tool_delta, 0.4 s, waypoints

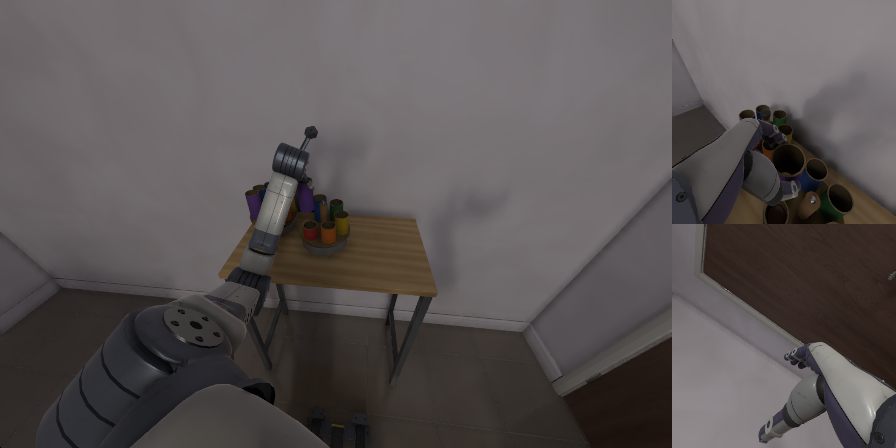R 502 176 123, 22 -10 97, 97 -5 -22, 96, tips 15 -12 123, 21 106 124, 4 106 125, -13 107 122, -28 104 102. L -106 339 667, 38 78 50, 80 -1 -59, 45, tips 15 -15 124, 24 -75 125, 7 -75 125, -10 -43 56, -22 -42 50. Head 41 37. Camera 588, 0 60 80, 100 0 0

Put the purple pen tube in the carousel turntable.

R500500500 L472483557501501499485t501485498i499507499m500507498r500501501l500500500
